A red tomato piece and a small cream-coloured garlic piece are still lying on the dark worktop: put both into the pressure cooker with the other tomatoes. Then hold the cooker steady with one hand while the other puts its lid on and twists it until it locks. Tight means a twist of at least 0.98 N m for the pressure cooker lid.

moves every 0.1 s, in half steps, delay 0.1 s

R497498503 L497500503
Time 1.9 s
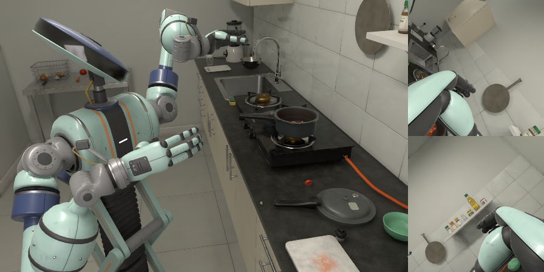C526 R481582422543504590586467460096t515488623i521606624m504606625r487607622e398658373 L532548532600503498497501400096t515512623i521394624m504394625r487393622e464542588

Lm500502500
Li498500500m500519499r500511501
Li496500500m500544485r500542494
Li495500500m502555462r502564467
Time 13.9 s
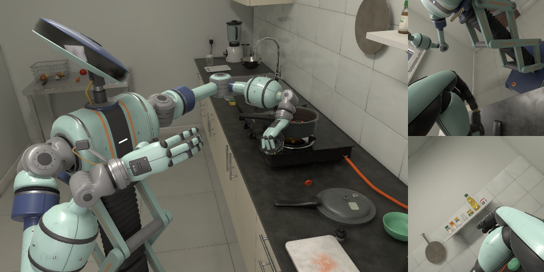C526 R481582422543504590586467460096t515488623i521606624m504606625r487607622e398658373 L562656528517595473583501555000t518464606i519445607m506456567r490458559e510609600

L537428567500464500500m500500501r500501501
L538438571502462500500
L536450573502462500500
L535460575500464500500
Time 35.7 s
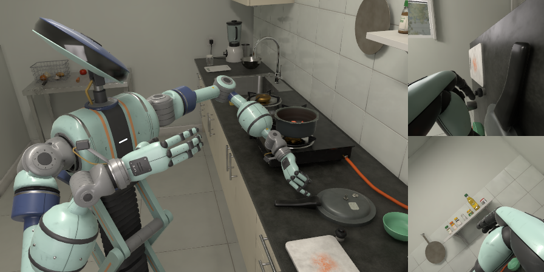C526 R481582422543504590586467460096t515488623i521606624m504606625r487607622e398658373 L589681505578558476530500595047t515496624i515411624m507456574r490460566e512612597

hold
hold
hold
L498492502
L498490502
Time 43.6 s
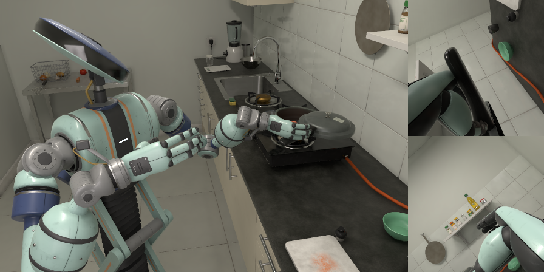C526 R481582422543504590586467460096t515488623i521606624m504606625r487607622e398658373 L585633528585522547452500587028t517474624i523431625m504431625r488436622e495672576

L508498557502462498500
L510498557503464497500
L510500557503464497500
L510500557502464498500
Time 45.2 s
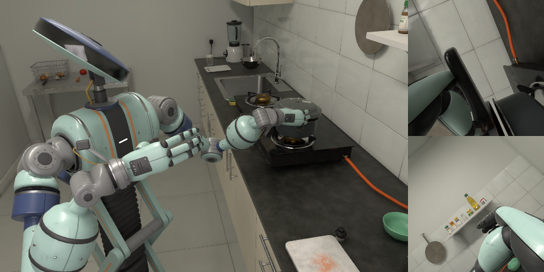C526 R481582422543504590586467460096t515488623i521606624m504606625r487607622e398658373 L590636566536522591407500537028t517474624i524431625m505431625r488436622e498673571

hold
hold
L496496501
hold
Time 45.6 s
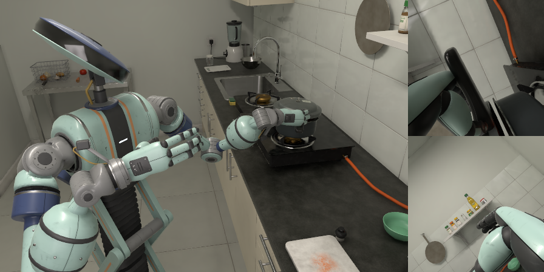C526 R481582422543504590586467460096t515488623i521606624m504606625r487607622e398658373 L590636565536521591407500537028t517474624i524431625m505431625r488436622e498673571

hold
L492500500497500493500
L490504500494502489500
L490508500494502489500
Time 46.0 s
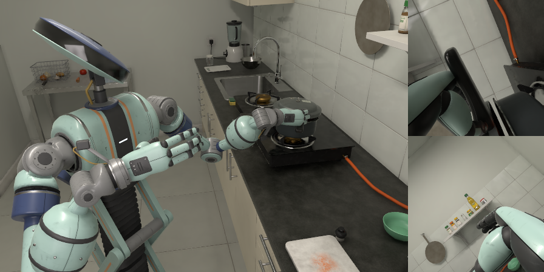C526 R481582422543504590586467460096t515488623i521606624m504606625r487607622e398658373 L589636565536522591407502537028t517474624i524431625m505431625r488436622e498674571

L490510500
L493508496499500496500
L494504491
L496504491504500499500
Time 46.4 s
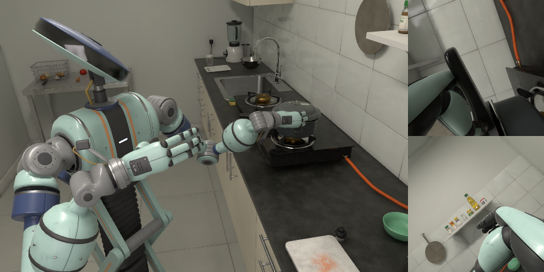C526 R481582422543504590586467460096t515488623i521606624m504606625r487607622e398658373 L588639565538524589408509537028t517474624i524431625m505431625r488436622e494676570

L495508495506500499500
L494510499509500498500
L496510499509500498500
L496510499507500497500t504460482i496529489m501515494
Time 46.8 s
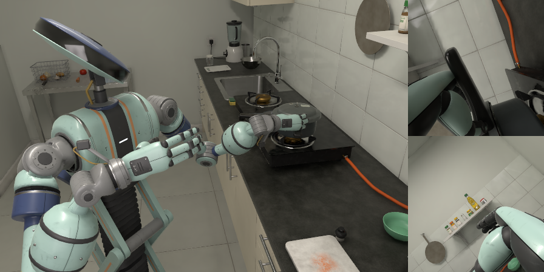C526 R481582422543504590586467460096t515488623i521606624m504606625r487607622e398658373 L588641563539521590408508538028t517474624i524431625m504431625r488436622e492677570

L496510501506500499500
L496506501
hold
hold
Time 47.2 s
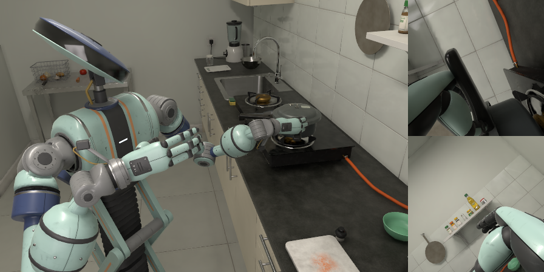C526 R481582422543504590586467460096t515488623i521606624m504606625r487607622e398658373 L588643563539518590408507538028t517474624i522431625m505431625r488436622e491678571

hold
hold
hold
L497494503
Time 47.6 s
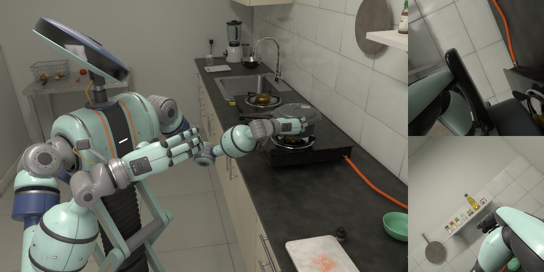C526 R481582422543504590586467460096t515488623i521606624m504606625r487607622e398658373 L588643563539518590408507538028t517474624i522431625m505431625r488436622e491678571

hold
hold
hold
L489496504500504498500
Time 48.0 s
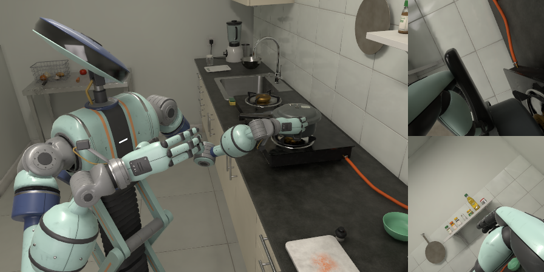C526 R481582422543504590586467460096t515488623i521606624m504606625r487607622e398658373 L588643563539518590408507538028t517474624i522431625m505431625r488436622e491678571

L482496506500510498500
L478496508502512498500
L478496510502514498500
L479496510500514498500
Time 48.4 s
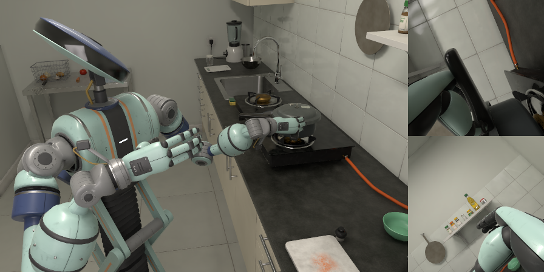C526 R481582422543504590586467460096t515488623i521606624m504606625r487607622e398658373 L586643564544518588410507543028t517474624i522431625m505431625r488436622e487678574

L479496510500514498500
L479496510502514498500
L479496510502514498500
L482496508502514498500
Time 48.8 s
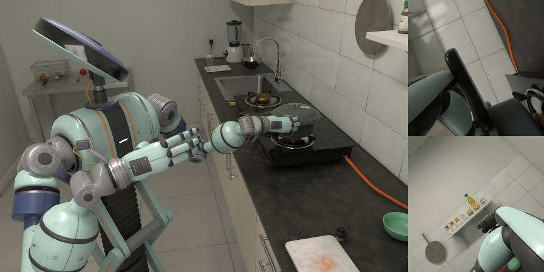C526 R481582422543504590586467460096t515488623i521606624m504606625r487607622e398658373 L582643565553519583415507552028t517474624i522431625m505431625r488436622e480678580

L484496507502512498500
L489496506500508498500
hold
L498496502
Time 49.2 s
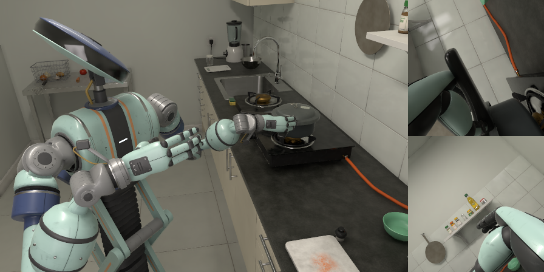C526 R481582422543504590586467460096t515488623i521606624m504606625r487607622e398658373 L580643566559519579419507558028t517474624i522431625m505431625r488436622e474677583

hold
hold
L493496496
L489496494502504498500
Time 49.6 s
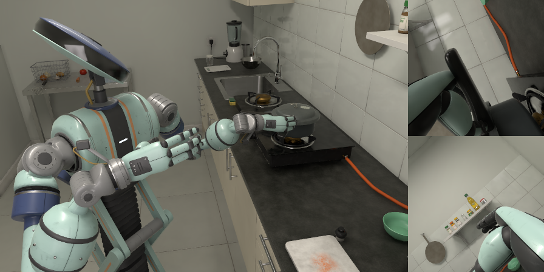C526 R481582422543504590586467460096t515488623i521606624m504606625r487607622e398658373 L580643566559519579419507558028t517474624i522431625m505431625r488436622e474677583

L486496491
L486494491
L489494494500502498500
hold
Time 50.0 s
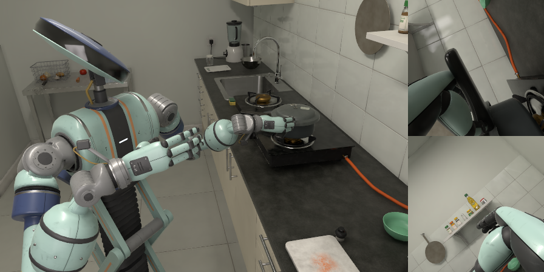C526 R481582422543504590586467460096t515488623i521606624m504606625r487607622e398658373 L578643564560519578420507560028t517474624i522431625m505431625r488436622e473677584

hold
L492496498
L487496495503502497500
L485496493
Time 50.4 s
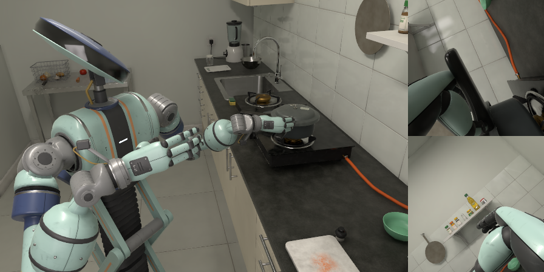C526 R482582422543504590586467460096t515488623i521606624m504606625r487607622e398658373 L577643564560519578420507560028t517474624i522431625m505431625r488436622e473677583

L486494491500502498500
L486494491500502498500
L487496493
hold
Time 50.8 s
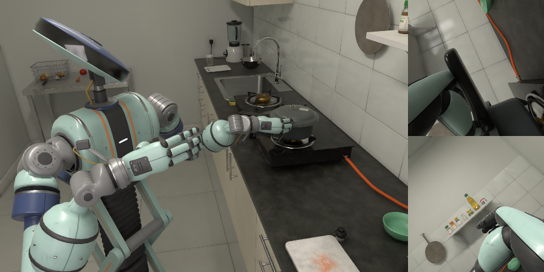C526 R481582422543504590586467460096t515488623i521606624m504606625r487607622e398658373 L575643562562519576422508562028t517474624i522431625m505431625r488436622e471678583

hold
hold
Rt505503501i500503499
Rt534524502i501513494m500508499r500503499
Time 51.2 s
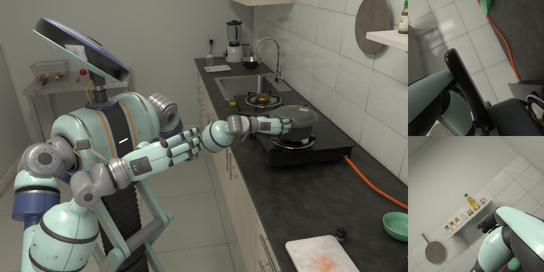C526 R482582422543504590586467460096t515488623i521606624m504606625r487607622e398658373 L575643561562519576422507562028t517474624i522431625m505431625r488436622e471678583

Rt557554489i503522488m500522494r499512496
Rt553580469i505532477m500535486r497525488
Rt516588453i504524481m500532484r496528484
Rt485567461i503514487m501521486r497520486
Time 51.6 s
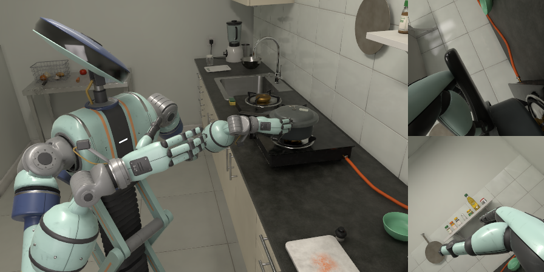C526 R482582422543504590586467460076t572536614i524627613m504628620r486620617e398658373 L575643561562519576422507562028t517474624i522431625m505431625r488436622e471678583

Ri501504495m501512489r498510491
Rt489511493i501503496m500507493r499506493
Rt493504499i500503496r499506494
L496496501500500500500t501478494i498515496m500507497
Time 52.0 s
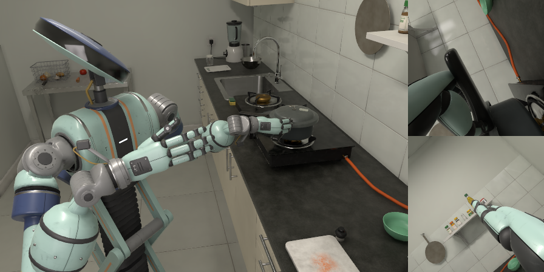C526 R481582422543504590586467460029t559602575i527641599m505652603r483640602e398658373 L575643561562519576422507562028t517474624i522431625m505431625r488436622e471678583

Lt500501500i500501500m500501500
L496496501500500498500i500499500m500499500r500499500
Rt501500499r500500499
Rt501500499 L495500503t499500500i500500499m500498500r500498500
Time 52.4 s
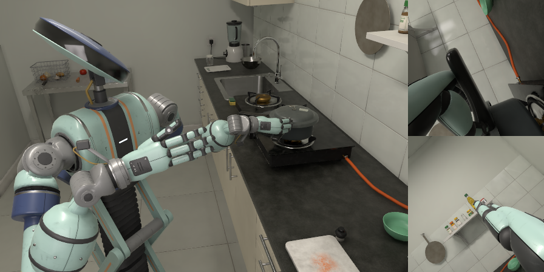C526 R481582422543504590586467460030t556604575i527643597m504653602r482645598e398658373 L575643561562519576422507562031t518476624i523429626m505431625r488436622e471678583

Rt499500500r500500499 Lm500498500r500498500
Lt499504499i500497499m500495500r500494500
Lt498509499i499493500m500492500r500489500
Lt498511500i498488500m499490500r500487500
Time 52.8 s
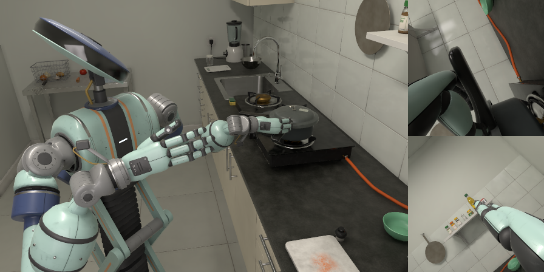C526 R481582422543504590586467460029t555604575i527643597m504653602r483645597e398658373 L575643561562518576422508562035t517477624i523427625m505428625r488433622e471678583

Lt498510500i499489500m499489500r500487500
Lt499506501i499495500m499493500
Lm499497500
Li500502500m500501500
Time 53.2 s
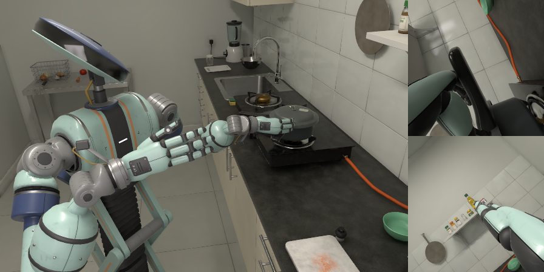C526 R481582422543504590586467460030t555604575i527643597m504653602r483645597e398658373 L574643561562518576422508562059t515489624i521415625m504416625r488418622e471678583

Li500501500
Lm500501500
hold
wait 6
Le519508479
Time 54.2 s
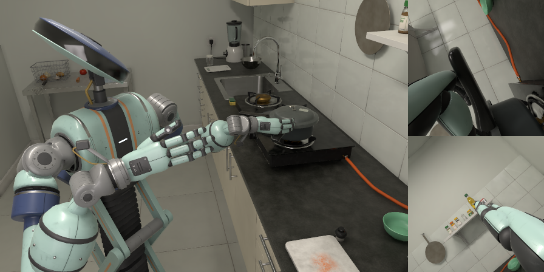C526 R481582422543504590586467460030t555604575i527643597m504653602r483645597e398658373 L574643561562518576422508562059t515490625i521416625m504416625r488416622e471678583

Le516526452
Le514540427
L497500503e514542417
Le514538415
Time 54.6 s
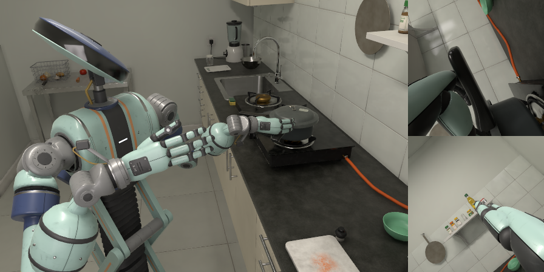C526 R481582422543504590586467460030t555604575i527643597m504653602r483645597e398658373 L574643561562519576422508562059t515490625i521416625m504416625r488416622e470683576

Le515532411
Le515528409
Le515522409
L499494504498500500500e525512430
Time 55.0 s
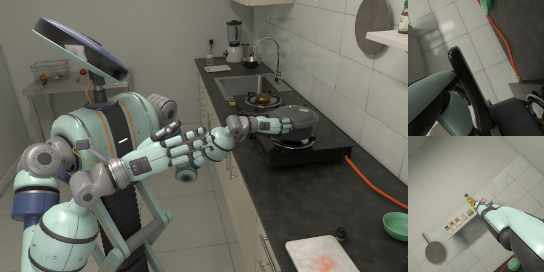C526 R481582422543504590586467460030t555604575i527643597m504653602r483645597e398658373 L574643561562519576422508562059t515490625i521416625m504416625r488416622e470690559

L500476508493500503500e547496473
R503498507500498500500 L501460513488500508500e572480499
R517500516504494501500 L505446513485500511500
R537504528510488502500 L508436510486500516500
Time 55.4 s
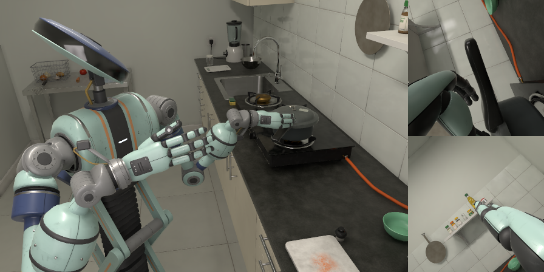C526 R482582423542504591586467461030t555604575i527643597m504653602r483645597e399658373 L575637562562525574422508562059t515490625i521416625m504416625r488416622e477690553

R559510541514482503500 L512426503495500525500
R575514553517478506500 L513420495501502533500
R581516562517478506500 L512420492504504538500
R569514560515480505500 L508432493503502533500e606398502
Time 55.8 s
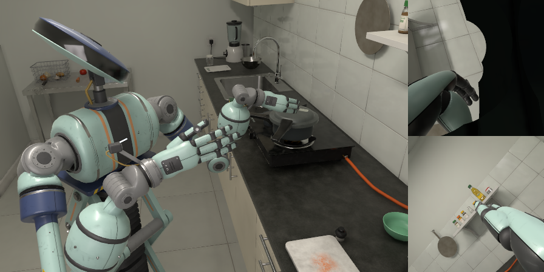C526 R495584432529494596592474471030t555604575i527643597m504653602r482645597e411661379 L578621562556538573422494562059t515490625i521416625m504416625r488416622e503676557

R541508539509488504500 L502456498502502521500e562434495
R516504520 L498476500500502510500e530468494
R505502513502498500500 L496486499501500506500e517482496
R505500513 L499486504502500502500e509480514
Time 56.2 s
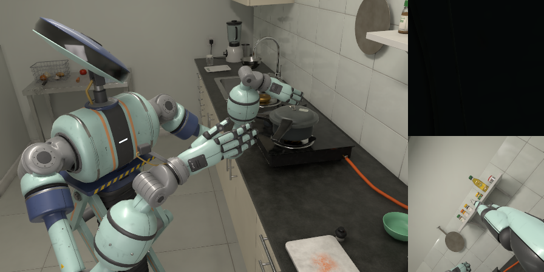C526 R504586439521489597595478477030t555604575i526643597m504653602r482645597e421662386 L579613561551545574424482563059t515490625i521416625m504416625r488416622e518660558

R510502512502498502500 L507482516502500500500e492458586
R511502515502496502500 L507480516502500500500e475424646
R508502518502496500500 L499484504501502504500e467390655
R507502516502498500500 L493492486498504510500e471370625
